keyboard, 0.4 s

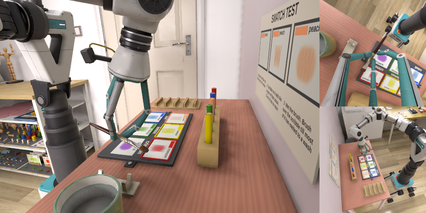R -116 192 407, -33 94 11, 30 -1 96, 18, tips 0 -8 199, 15 12 200, -15 11 200. Camera 1024, -2 31 95, 100 7 0

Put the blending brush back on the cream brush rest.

> d4 f1 s59 k4 l14 x15
